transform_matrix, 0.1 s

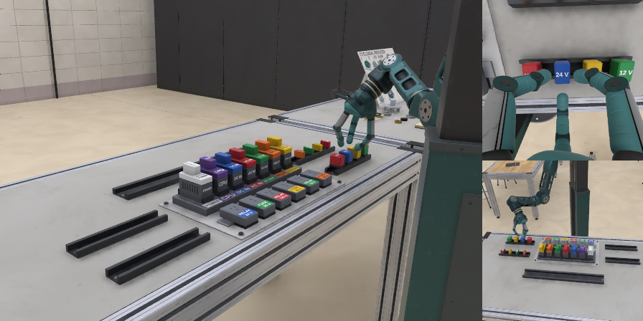R 410 275 881, 9 19 -98, 58 -81 -10, 36, tips 0 -27 153, 23 13 153, -23 13 153. Base. Camera -934 197 1245, 91 28 -31, 30 -95 2
matrix: 0.808 0.583 0.090 0.410 0.560 -0.806 0.190 0.275 0.183 -0.103 -0.978 0.881; gripper: 0.036; thumb: 0.000 -0.027 0.153; index: 0.023 0.013 0.153; middle: -0.023 0.013 0.153
base: 0.000 0.000 0.000

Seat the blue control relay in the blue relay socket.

matrix: 0.788 0.610 0.083 0.407 0.588 -0.785 0.193 0.272 0.183 -0.103 -0.978 0.873; gripper: 0.037; middle: -0.023 0.014 0.153
